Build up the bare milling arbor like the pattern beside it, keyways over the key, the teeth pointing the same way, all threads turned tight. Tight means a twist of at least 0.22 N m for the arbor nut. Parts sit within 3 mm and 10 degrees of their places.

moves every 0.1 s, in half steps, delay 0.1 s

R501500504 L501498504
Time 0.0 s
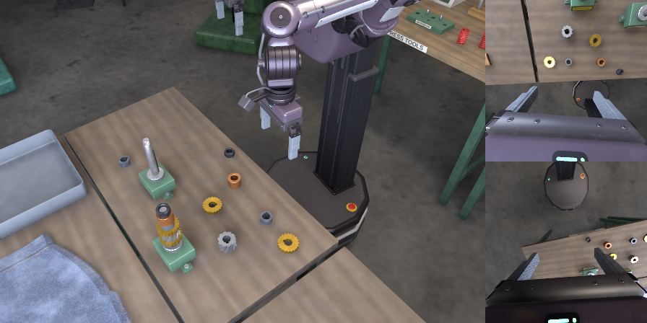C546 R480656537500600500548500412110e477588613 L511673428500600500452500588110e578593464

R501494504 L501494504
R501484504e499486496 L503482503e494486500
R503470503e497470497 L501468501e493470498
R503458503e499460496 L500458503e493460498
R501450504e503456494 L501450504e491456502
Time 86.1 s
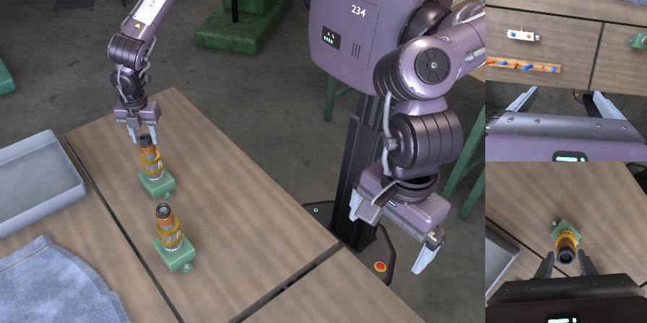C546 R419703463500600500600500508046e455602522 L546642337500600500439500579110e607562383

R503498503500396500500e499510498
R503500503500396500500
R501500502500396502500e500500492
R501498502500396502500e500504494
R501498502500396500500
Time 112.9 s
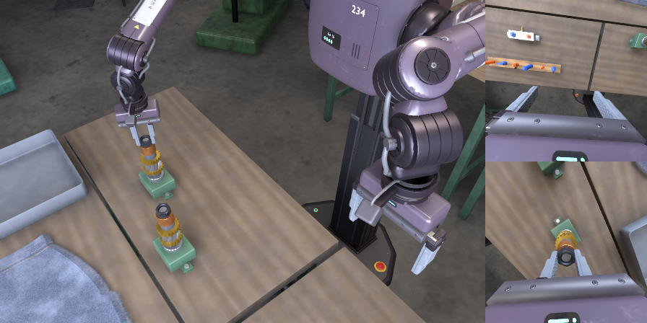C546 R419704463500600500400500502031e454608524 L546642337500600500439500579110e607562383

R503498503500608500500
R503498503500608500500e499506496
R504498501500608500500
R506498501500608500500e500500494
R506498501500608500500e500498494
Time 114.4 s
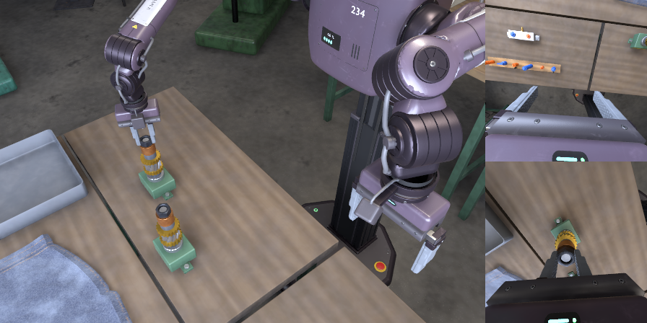C546 R419704464500600500600500499031e454611524 L546641337500600500439500579110e607562383

R503498497500560500500
R503498497500542500500
R503498497498526501500
R503498497498514501500
hold
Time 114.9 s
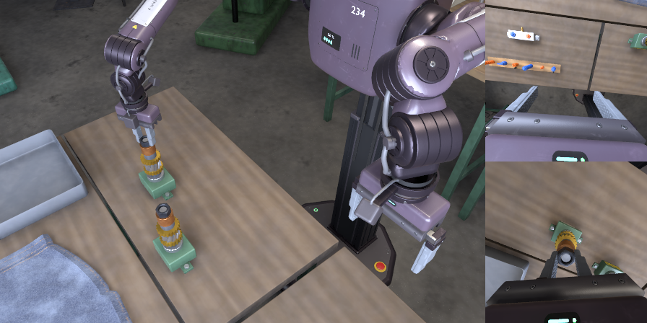C546 R419704464500600500591500458031e454611525 L546642337500600500439500579110e607562383

hold
R501498496498502500529
hold
hold
hold
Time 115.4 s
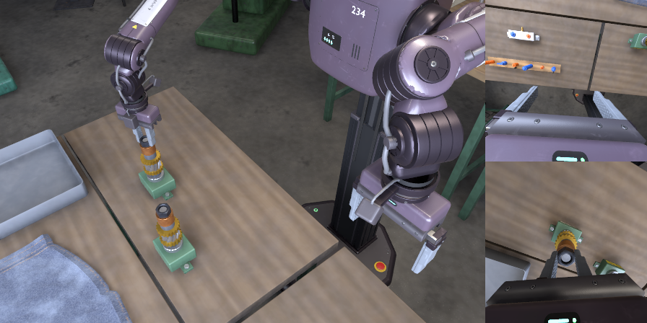C546 R419704464500600500590500457033e454611524 L546641337500600500439500579110e607562383

R502498499
hold
hold
hold
hold
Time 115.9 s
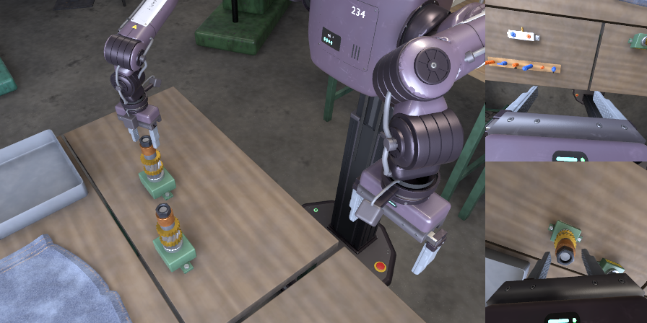C546 R419704463500600500590500456060e454611525 L546642337500600500439500579110e607562383

hold
R503476503e501480496
R509450506e503460503
R521428516e507446514
R534418527e511444530
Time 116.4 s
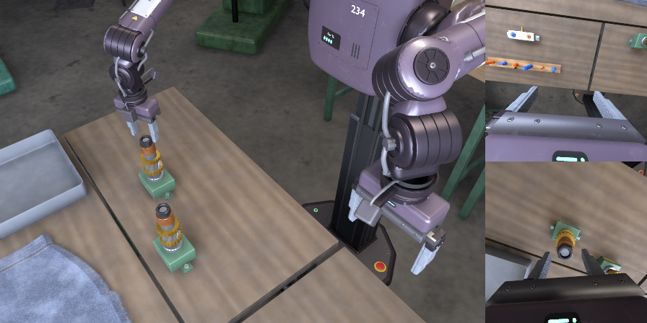C546 R421694464500600500590500456060e455603528 L546642337500600500439500579110e607562383

R545422534e516448543
R552436540e517458546
R545454536e515472537
R534472527e511482523
R519486513
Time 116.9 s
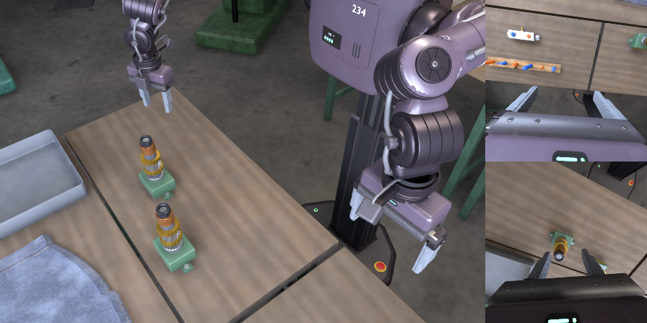C546 R432679474500600499590500456060e459593541 L546641337500600500439500579110e607562383

hold
hold
hold
hold
hold
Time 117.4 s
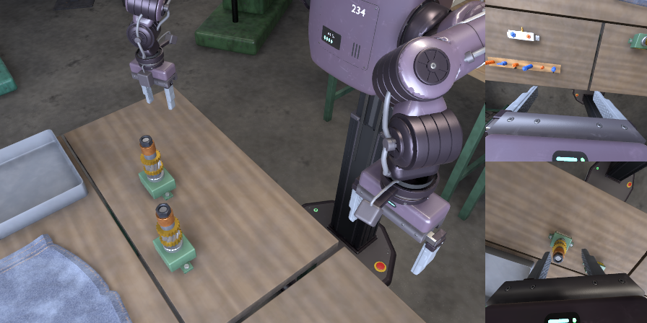C546 R433678474500600500590500456060e459592541 L546642337500600500439500579110e607562383

hold
hold
hold
hold
hold
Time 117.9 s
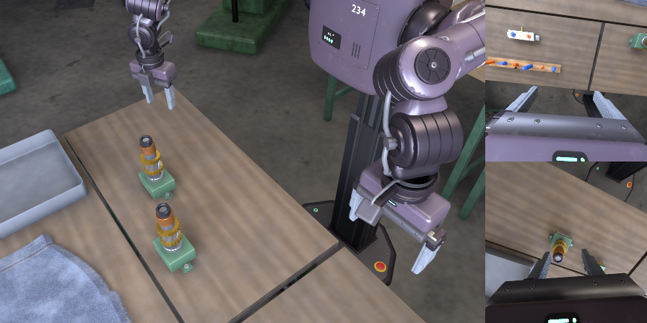C546 R433678474500600500590499456060e459592541 L546642337500600500439500579110e607562383

hold
hold
hold
hold
hold
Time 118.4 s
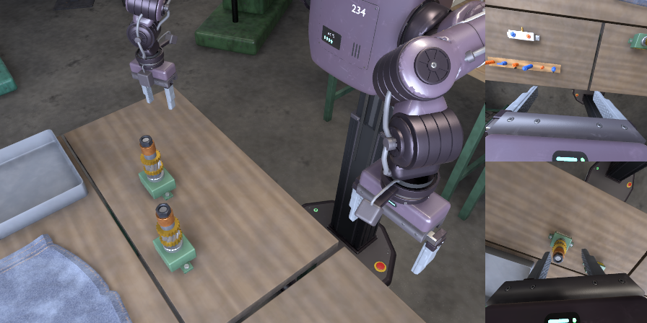C546 R433678474500600500590500456060e459592541 L546642337500600500439500579110e607562383

done
